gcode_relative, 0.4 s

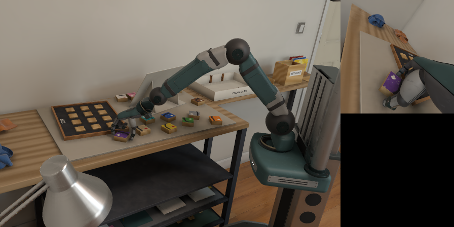R 704 14 29, 14 8 -99, 99 -11 13, 46, tips 15 5 124, 15 88 126, 6 44 70. Base. Camera 423 1245 708, 6 -91 -41, -99 -10 8

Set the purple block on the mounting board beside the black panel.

G91 G1 X0.0 Y-0.4 Z3.2 A0.0 B0.0 C0.0 S48.7
M100 (middle) 0.0 -0.9 1.4
